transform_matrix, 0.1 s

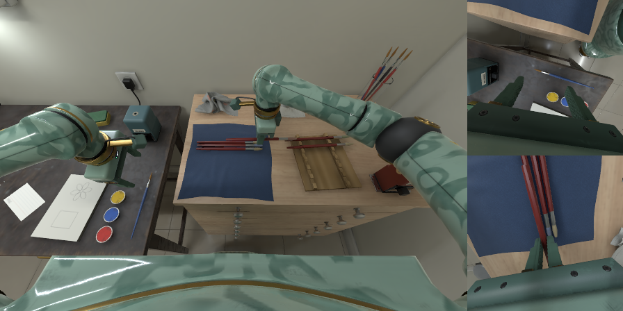R 495 -87 877, -1 0 -100, 100 1 -1, 10. L 365 279 913, 18 0 -98, -98 0 -18, 79. Base. Head 0 58. Camera 143 0 1339, 53 0 -85, 0 -100 0
right matrix: -0.015 1.000 -0.011 0.495 1.000 0.015 0.001 -0.087 0.002 -0.011 -1.000 0.877; gripper: 0.010
left matrix: -0.001 -0.983 0.182 0.365 -1.000 0.001 0.002 0.279 -0.002 -0.182 -0.983 0.913; gripper: 0.079
base: 0.000 0.000 0.000
head: 0.001 1.013

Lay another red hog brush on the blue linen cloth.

right matrix: -0.008 1.000 -0.010 0.503 1.000 0.008 0.002 -0.041 0.002 -0.010 -1.000 0.875; gripper: 0.008
left matrix: -0.001 -0.983 0.183 0.365 -1.000 0.001 0.001 0.279 -0.001 -0.183 -0.983 0.913
